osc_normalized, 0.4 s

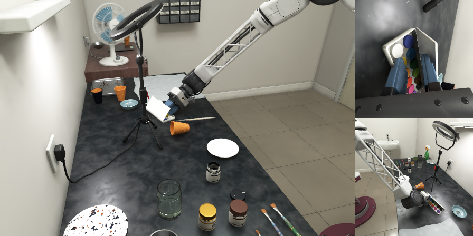R 1087 54 34, 47 68 -56, 32 46 83, 26. Camera 659 1019 587, 32 -81 -49, -93 -36 -2

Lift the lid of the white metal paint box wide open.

[0.019, 0.024, 0.046, -0.012, 0.000, 0.000, 0.05]
